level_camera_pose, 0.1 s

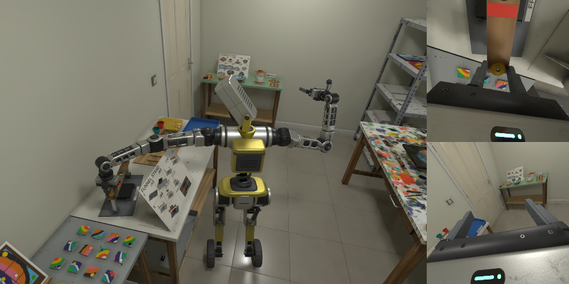R 641 604 1568, -36 9 93, 93 13 34, 110. L -519 996 972, 0 100 0, 99 0 -10, 42. Base. Camera 1929, 2 55 83, 100 -3 0
R660651642464509593593513534110 L370749493500600500599500490042 B500500500

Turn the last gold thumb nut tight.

L370749493500600500599500489042
